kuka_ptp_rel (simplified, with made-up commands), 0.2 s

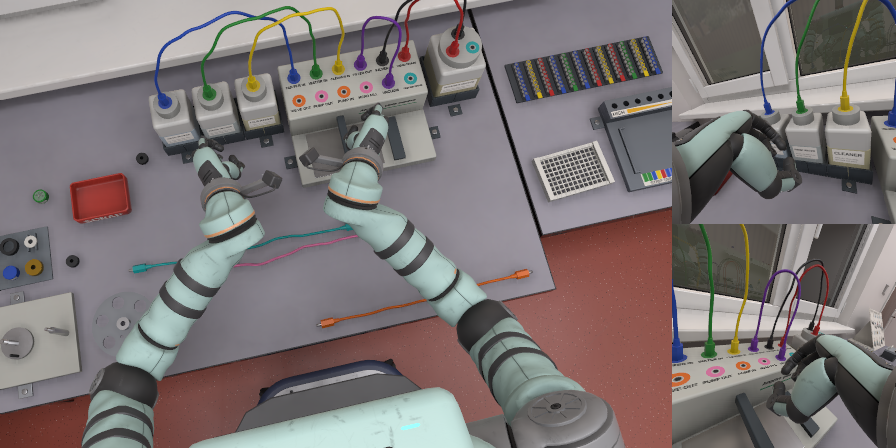R joints 33 10 -25 97 -4 -97 125, 599 -149 851, 59 11 -80, 52 -81 27, 6, tips 14 26 90, 15 52 92, 5 37 63. L joints 39 16 -35 100 12 -95 123, 588 78 861, 48 -31 -82, -74 -64 -20, 6, tips 15 -26 90, 15 -52 92, 6 -37 63. Torso joints 225. Base. Camera 188 -15 1801, 25 -6 -97, -22 -98 0

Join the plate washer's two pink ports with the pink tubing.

R: PTP_REL {A1 -0.74, A2 1.00, A3 -1.51, A4 3.43, A5 5.28, A6 -6.61, A7 -9.46}
R: GRIP(5.6)
L: PTP_REL {A1 -1.16, A2 2.05, A3 -1.34, A4 3.30, A5 4.25, A6 -6.68, A7 -6.99}
L: GRIP(6.0)
